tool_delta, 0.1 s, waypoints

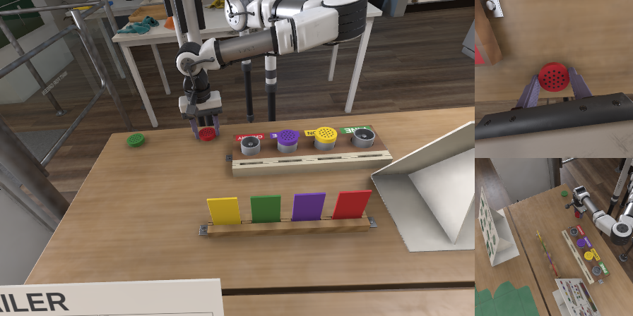R -135 460 611, 0 100 0, -99 0 -15, 50. Base. Camera 478, -6 68 73, 100 9 0

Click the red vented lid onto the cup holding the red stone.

R511492470500500500486 B499501500
